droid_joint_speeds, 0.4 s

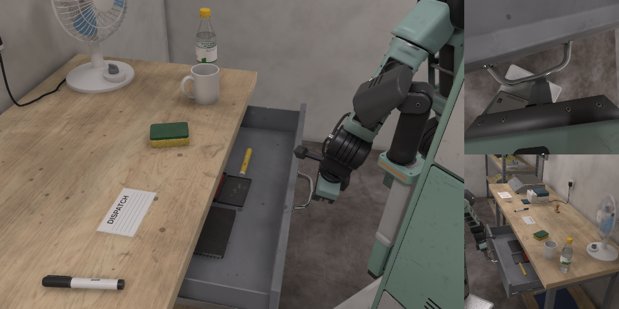R joints -67 12 15 139 -42 39 74, 348 171 44, 36 -8 -93, 62 -72 31, 0. Torso joints 451. Camera -178 766 753, 67 -43 -60, -54 -84 0

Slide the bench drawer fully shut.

[-0.19, 0.16, -0.30, -0.06, -1.06, -0.21, 0.99, 1.00, 0.000]
